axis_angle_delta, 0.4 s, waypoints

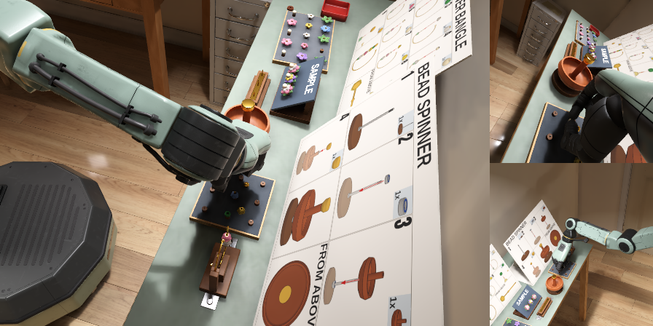R 673 -211 39, 0 0 -100, 51 86 0, 0, tips 22 44 128, 25 67 131, 8 53 78, -14 50 70. Camera 641 -599 598, 9 60 -80, 100 -4 8

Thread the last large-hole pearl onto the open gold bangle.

position: 0.1 -0.1 0.3; rotation: 0.02 -0.25 -0.97 0.5; thumb: 0.1 0.3 -0.1; index: 0.1 -0.4 -0.2; middle: 0.0 0.1 -0.2; ring: 0.0 0.1 -0.3
